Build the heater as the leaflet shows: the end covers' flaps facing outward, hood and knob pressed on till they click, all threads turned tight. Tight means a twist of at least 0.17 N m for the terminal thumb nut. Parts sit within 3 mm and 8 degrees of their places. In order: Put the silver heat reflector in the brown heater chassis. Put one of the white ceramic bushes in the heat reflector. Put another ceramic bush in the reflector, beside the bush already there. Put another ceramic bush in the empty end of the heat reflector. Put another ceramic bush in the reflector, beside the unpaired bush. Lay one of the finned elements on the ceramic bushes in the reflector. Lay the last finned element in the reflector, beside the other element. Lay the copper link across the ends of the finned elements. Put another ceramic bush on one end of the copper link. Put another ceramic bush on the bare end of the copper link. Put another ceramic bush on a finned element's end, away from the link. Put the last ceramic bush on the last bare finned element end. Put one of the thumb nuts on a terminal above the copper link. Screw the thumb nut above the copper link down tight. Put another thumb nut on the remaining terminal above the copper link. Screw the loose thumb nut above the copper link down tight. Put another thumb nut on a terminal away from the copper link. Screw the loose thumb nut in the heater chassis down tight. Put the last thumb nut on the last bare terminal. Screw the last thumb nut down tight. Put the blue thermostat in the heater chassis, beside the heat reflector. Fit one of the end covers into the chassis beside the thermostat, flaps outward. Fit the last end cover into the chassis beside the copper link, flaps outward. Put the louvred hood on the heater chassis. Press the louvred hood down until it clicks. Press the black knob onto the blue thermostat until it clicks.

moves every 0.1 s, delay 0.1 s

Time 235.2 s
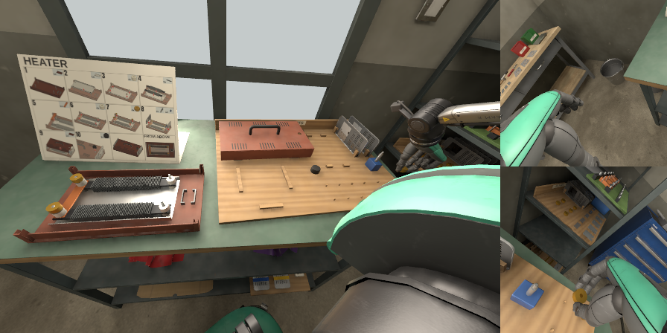C544 R636592348500600499599500516017t514531625i524562626m506563625r490540560l479540554e611502270 L371572226501600499592499460096t515512623i521394624m504394625r487393622l472396602e410529133 E465537

Ri498490497l500501498
Rt502513496i498491497m500495498r500501498l500501498
Rt502510498i498492498m500497499l500501498e506509496
Rr500501499e511518491
Rt502511497r500501499e513523489
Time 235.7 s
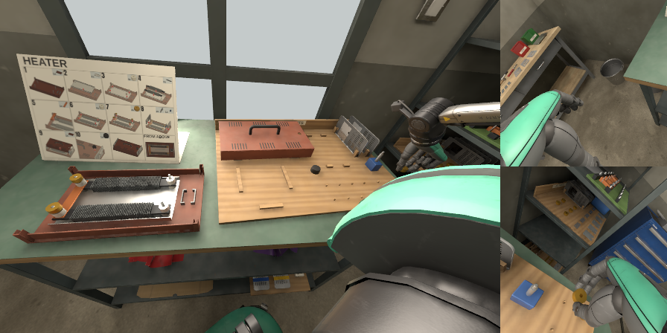C544 R636592348500600499599500516017t515530625i524562626m507562625r490541557l478541551e611503269 L371572226501600499592499460096t515512623i521394624m504394625r487393622l472396602e410529132 E465537

R501501500e512523490
Re511523491
Re509523492
Re508524493
R499501499e507524493
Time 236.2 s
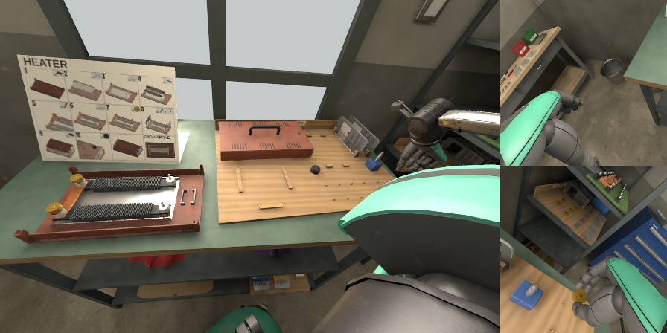C544 R636592348500600499599500516017t515530624i524562626m507562625r490542556l478542551e617515263 L370572226501600499592499460096t515512623i521394624m504394625r487393622l472396602e410529132 E465537

Re506524494
Re505525494
Re504525495
hold
hold
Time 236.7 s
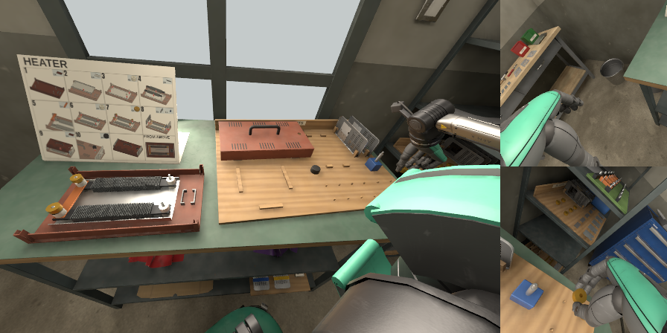C544 R636592348500600499599500516017t515530624i524562626m507562625r490542556l478542551e620528260 L370572226501600499592499460096t515512623i521394624m504394625r487393622l472396602e410529132 E465537

hold
R479493502500498500500
R456488505500495500500e499501507
R440490506500489500500e499503509
R435496506500484500500t501513496i499491497m499495498r499501500e499502509
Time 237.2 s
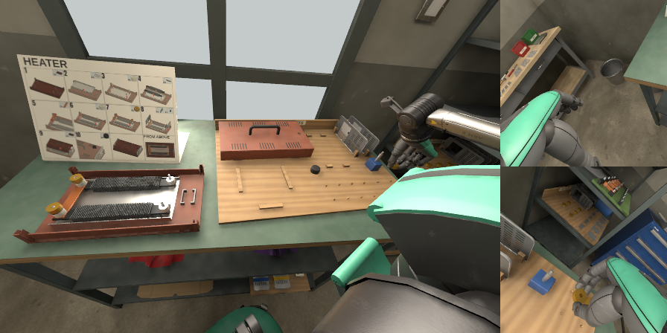C544 R624589350500600500598500521017t515530624i524563626m507562625r490542556l478542551e620528261 L370572226501600499592499460096t515512623i521394624m504394625r487393622l472396602e410529132 E465537

R433499505499480500500t501514496i499490497e498502513
R433500504499477501500t501515496e498502513
R433500503500472501500e498502511
R433500501500468501500e497501511
R432500499500465501500e497501511
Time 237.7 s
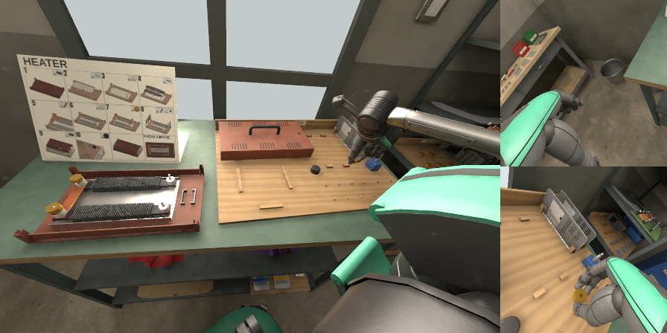C544 R589589351501600499580500560016t514531624i525562626m506562625r489543556l478542551e619530267 L370572226501600499592499460096t515512623i521394624m504394625r487393622l472396602e410529132 E465537

R432499497500462501500e497502511
R433499495500460501500e497502511
R434500493500459501500e497502512
R433500490500457501500e495502514
R433499487500456501500e495503515
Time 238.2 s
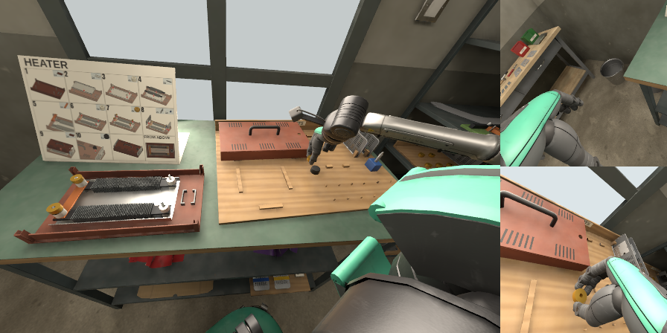C544 R554590349501600499523501597016t514531624i525562626m506562625r489543556l478542551e618531274 L370572226501600499592499460096t515512623i521394624m504394625r487393622l472396602e410529132 E465537

R435500484500456501500e493504518
R435499482500457501500e491504523
R436500479500459501500e486505529
R437500477500460501500
R437499476500462501500
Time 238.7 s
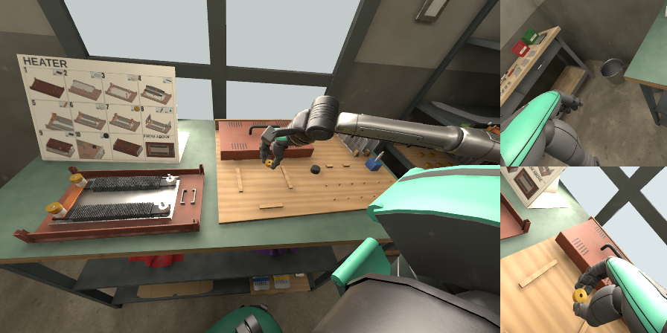C544 R520589339501600499448501586016t514531624i525562626m506562625r489543556l478542551e613533286 L371572226501600499592499460096t515512623i521394624m504394625r487393622l472396602e410529132 E465537

R438500474499465501500
R439499472499467501500
R439499471500469501500t503515496
R439500470500474501500e456509539
R440500468500479501500
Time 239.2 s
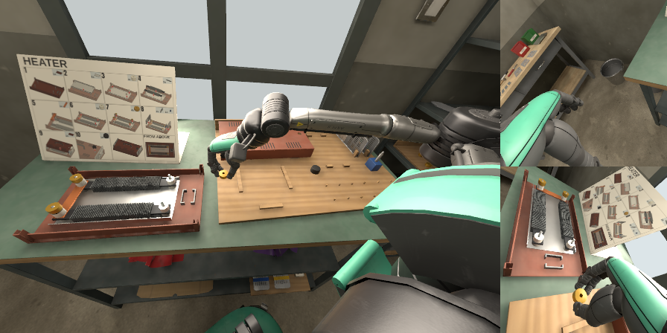C544 R488589324501600500409501541016t514531624i525562626m506562625r489543556l478542551e597538306 L371572226501600499592499460096t515512623i521394624m504394625r487393622l472396602e410529132 E465537

R441499467500482501500
R443500467500485501500
R450505471500490501500
R459510477500494501500i497489497
R476508487
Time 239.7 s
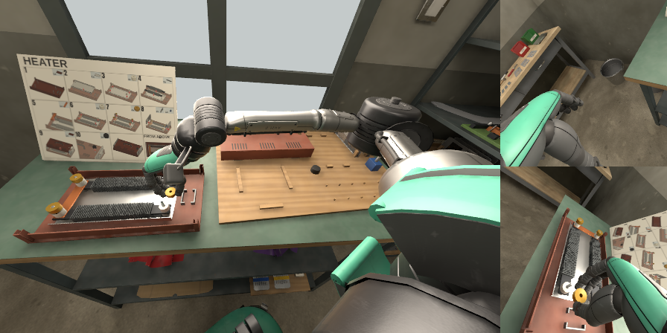C544 R460591308501600500401501515016t515531625i525562626m506562625r489543556l478542551e569542321 L371572226501600498592499460096t515512623i521394624m504394625r487393622l472396602e410529132 E465537

hold
R500500500
Rt502510498i499491497m500497499
hold
R501500501t502510497
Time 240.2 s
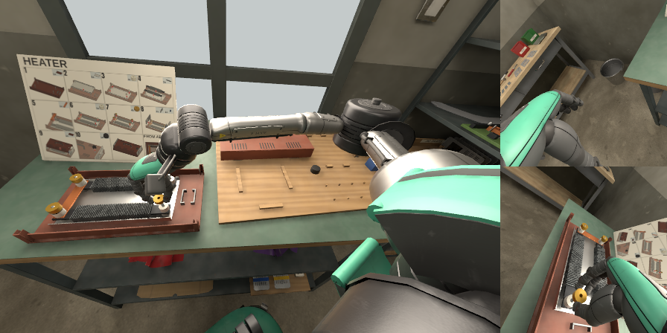C544 R455592306500600500401500514017t515530625i524562626m506562625r489543556l478542551e562544323 L370572226501600499592499460096t515512623i521394624m504394625r487393622l472396602e410529132 E465537

R501501502t502512497i498492497
R501502501
R501502501
R500503500
R500505500
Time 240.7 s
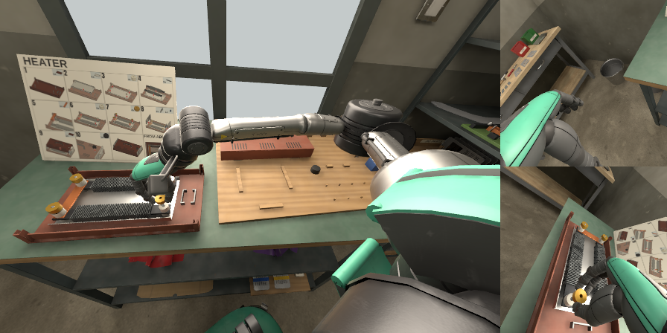C544 R456593306500600500401500514017t515530625i524562626m506562625r489543556l478542551e563545323 L371572226501600499592499460096t515512623i521394624m504394625r487393622l472396602e410529132 E465537

R500506500
R501506500
R501506500
R500506500
R500505500
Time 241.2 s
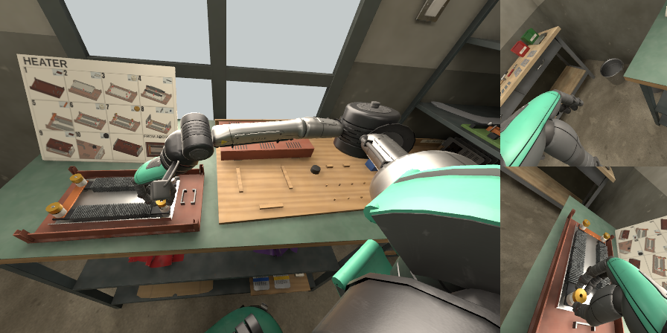C544 R456596306500600500401500514017t515530625i524562626m506562625r489543556l478542551e563546323 L371572226501600499592499460096t515512623i521394624m504394625r487393622l472396602e410529132 E465537

hold
Rt502512496i498491497
Rt502513496i498490497m500496498
Rt502515496i498489497m500495498
Rt501510498i499493498m500497499
Rt500502500i500498500m500499500
R501500500t500499500i500501500m500501500
Rt500498500i500502500m500502500
Rt500498500m500502500
R500500500t500497500i500502500m500503500
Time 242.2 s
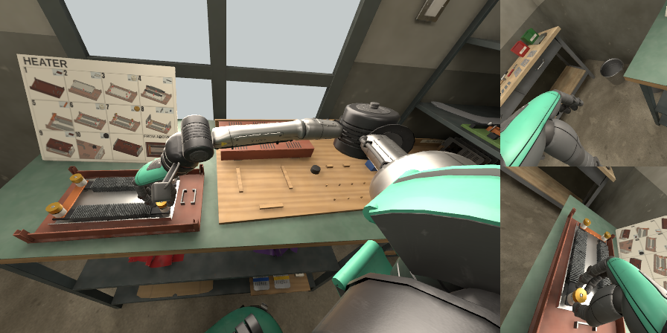C544 R456597306500600500401500514020t514529625i524565626m506564625r489543556l478542551e563546323 L371572226501600499592499460096t515512623i521394624m504394625r487393622l472396602e410529132 E465537

Rt500494500i499507499m500506500r500499502l500499501
Rr500500504l501497503
Rt501497500i500504499r500499504l501498505
R500499499i501500500r501497504l501499503
R500498499i500499500r501498504l500500502
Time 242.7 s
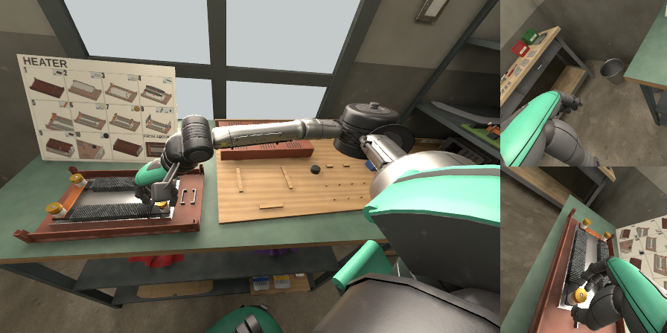C544 R456597306500600500401500514032t515523625i524571625m506570625r490542560l479539555e563546323 L371572226501600499592499460096t515512623i521394624m504394625r487393622l472396602e410529132 E465537

Ri500499500r500499504l500500502
Rr500501504
Rr500500502
Rr500500502l501500502
R494500496
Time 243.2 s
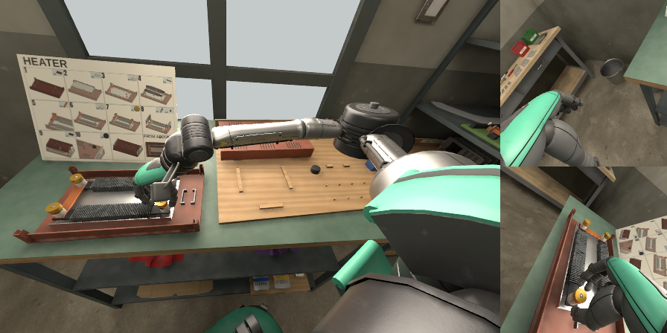C544 R456597306500600500401500514032t515523625i524570625m506570625r490540565l478539557e563546323 L371572226501600499592499460096t515512623i521394624m504394625r487393622l472396602e410529132 E465537

R485500490e481500503
R479500491l500500502e476499504
R478499497l500500501
R481499507t500505499
R486500516
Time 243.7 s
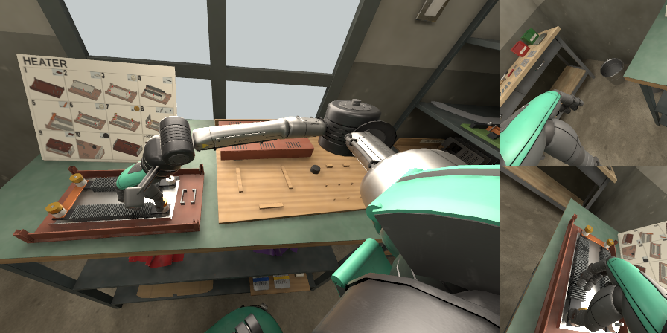C544 R447597303501600499401501514036t517519625i524570625m506570625r490540566l479539559e555546324 L371571226501600499592499460096t515512623i521394624m504394625r487393622l472396602e410529132 E465537

R497500520t496507498
R508500521t494503499
R517500514t494500500
R521500503t496497500
R518500492t500496501
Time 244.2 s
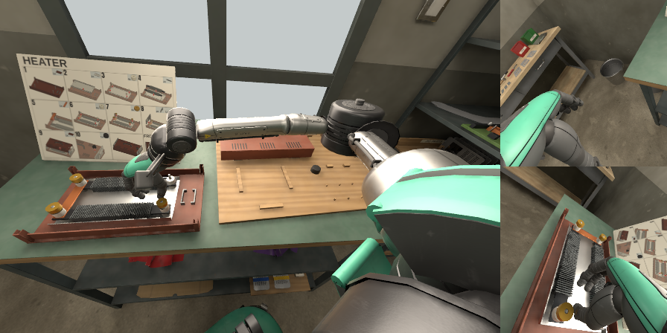C544 R449597311500600500401500514027t513528623i524570625m506570625r490540566l479539559e556546324 L371571226501600499592499460096t515512623i521394624m504394625r487393622l472396602e410529132 E465537

R512500485
R502500482t503496501
R493500481t505497501
R485500487t507500500
R480500495t507504500
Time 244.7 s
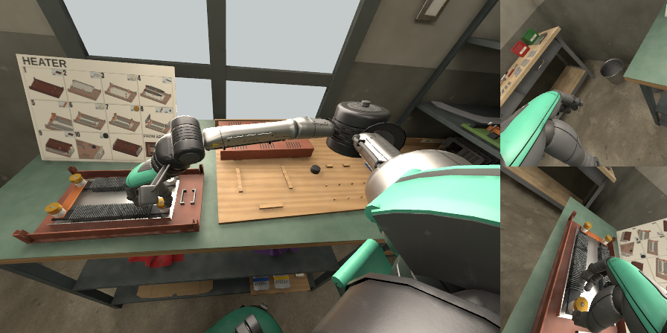C544 R452597304500600500401500514037t512518625i524570625m506570625r490540566l479539559e559546323 L370571226501600499592499460096t515512623i521394624m504394625r487393622l472396602e410529132 E465537

R481499506t504507499
R485499515t501508499
R496500520t498506499
R508500520t495504500
R516500513t494500500
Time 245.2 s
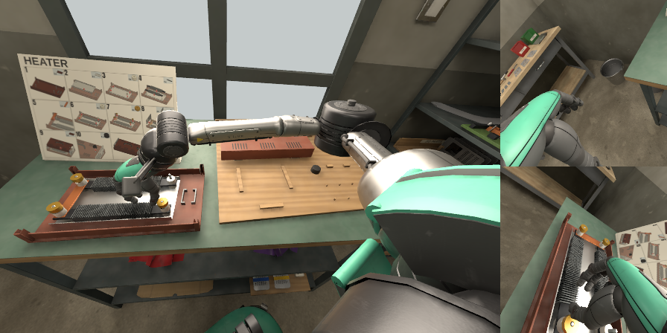C544 R446597309500600500401500514027t520528623i524570625m506570625r490540566l479539559e553547324 L371572226501600499592499460096t515512623i521394624m504394625r487393622l472396602e411529132 E465537

R520501504t494496501
R519501493t495493501
R514501485t498490502
R504501481t501490502
R494501480t505492502
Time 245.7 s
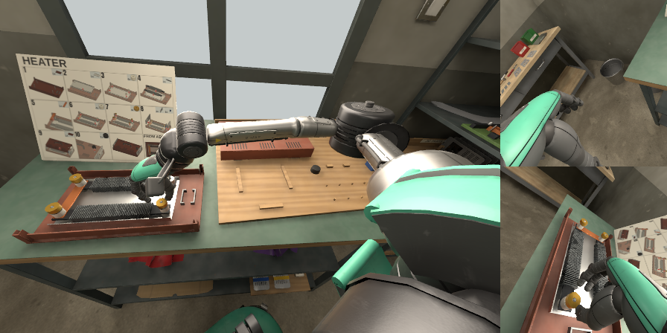C544 R453597308500600500401500514030t509525624i524570625m506570625r490540566l479539559e561546323 L371571226501600498592499460096t515512623i521394624m504394625r487393622l472396602e410529132 E465537

R485500486t507497501
R480500495t508502500
R481500506t506506499
R485500515t502510499
R496499520t498510499
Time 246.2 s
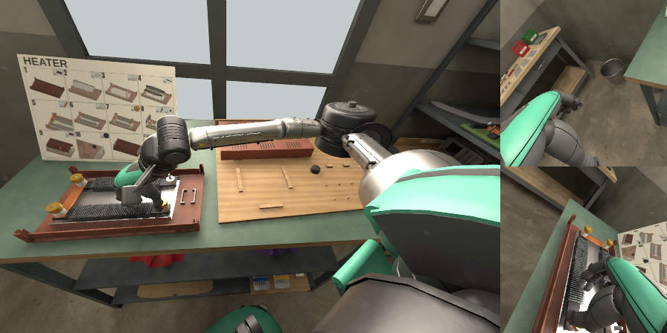C544 R446597305501600499401501514039t521516625i524570625m506570625r490540566l479539559e553547324 L371572226501600499592499460096t515512623i521394624m504394625r487393622l472396602e410529132 E465537

R507500521t494508499
R517501514t492503499
R521501504t492498500
R519501493t493494501
R513501485t497491502e510497499
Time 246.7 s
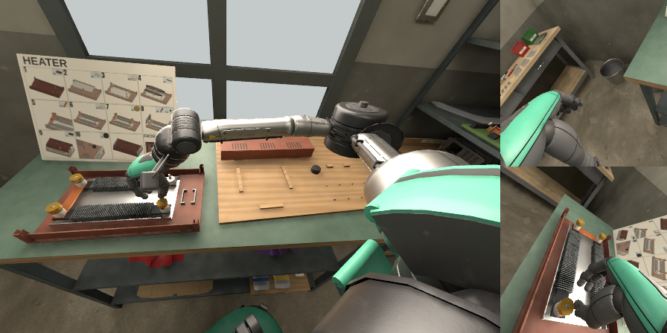C544 R450597311500600500401500514022t515533622i524570625m506570625r490540566l479539559e558546323 L371572226501600499592499460096t515512623i521394624m504394625r487393622l472396602e411529132 E465537

R504501481t500490502
R494501480t505491502
R486500485t507496501
R480500494t509502501
R481500506t507506500
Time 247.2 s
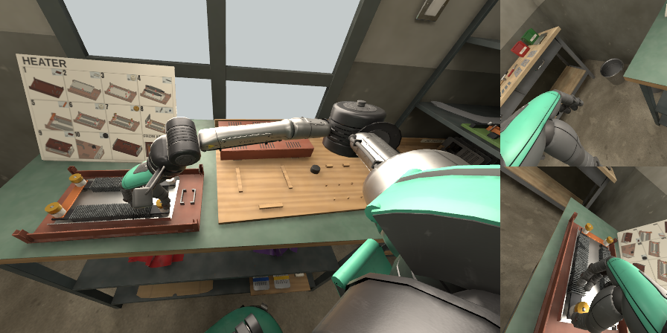C544 R450597303500600500401500514041t512514625i524570625m506570625r490540566l479539559e557546324 L370571226501600499592499460096t515512623i521394624m504394625r487393622l472396602e410529132 E465537

R485500515t503510500
R495500520t499511499
R507500522t494511499
R516500516
R521501505t491499500
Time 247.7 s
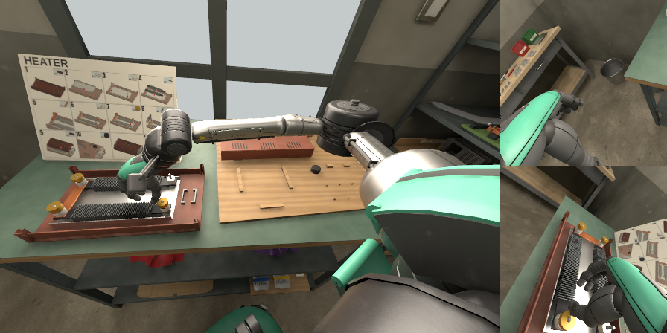C544 R447597310500600500401500514024t521531624i524570625m506570625r490540566l479539559e554546324 L371572226501600499592499460096t515512623i521394624m504394625r487393622l472396602e411529132 E465537

R520501493t492494500
R515501485t495490501
R509501485t499488502
Rt504490502
Rt506494501
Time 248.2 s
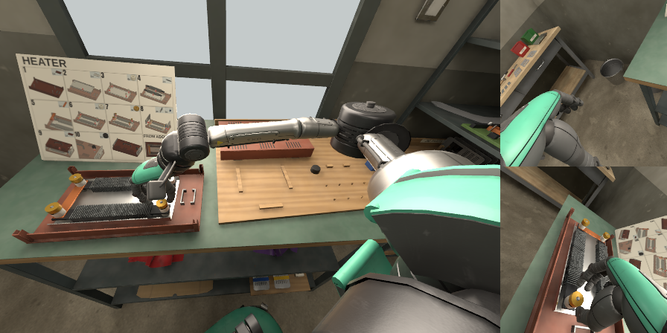C544 R454597307500600500401500514031t510524624i524570625m506570625r490540566l479539559e561546323 L371571226501600499592499460096t515512623i521394624m504394625r487393622l472396602e410529132 E465537

Rt504499500
Rt503502500
R496500495
R490500489
R484500490
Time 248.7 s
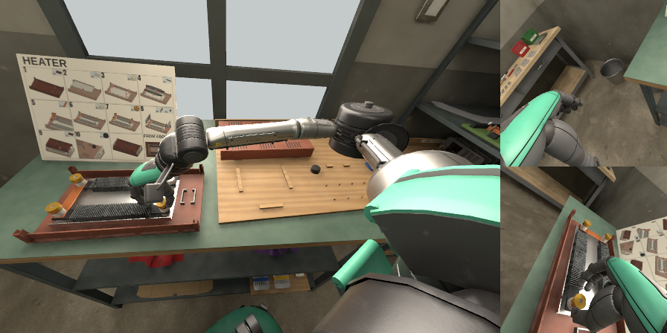C544 R453597305500600500401500514034t514521625i524570625m506570625r490540566l479539559e560546323 L371571226501600499592499460096t515512623i521394624m504394625r487393622l472396602e410529132 E465537

R480500497t500504500
R482500507t500506499
R486500516t498508499
R496500521t496507499
R508500521
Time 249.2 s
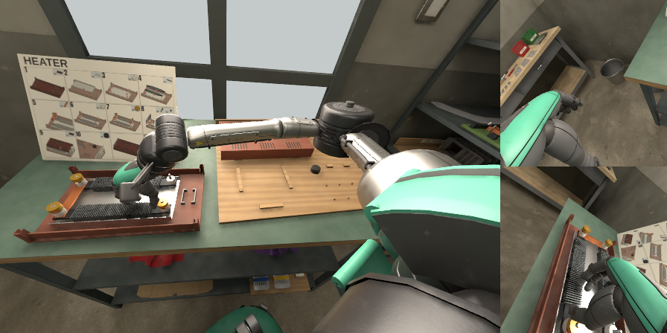C544 R445597307500600500401500514029t518526624i524570625m506570625r490540566l479539559e552547324 L371572226501600499592499460096t515512623i521394624m504394625r487393622l472396602e411529132 E465537

R517500512t497500500
R520500502t499497500
R517500492t500496501
R512500485t502495501
R503500481
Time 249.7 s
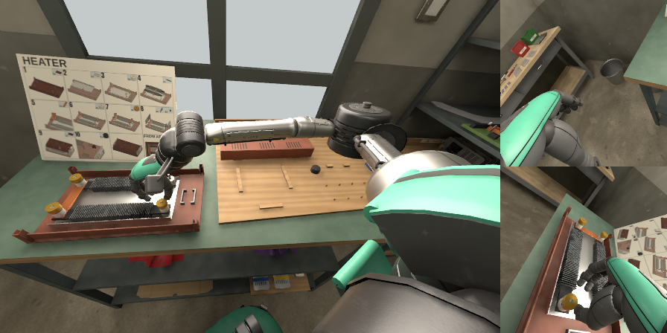C544 R452597310500600500401500514028t512528624i524570625m506570625r490540566l479539559e560547323 L371571226501600499592499460096t515512623i521394624m504394625r487393622l472396602e410529132 E465537

R494500480t506497501
R485500486t507500500e481499503
R479500495
R480499507t503504499
R486499516t500505499
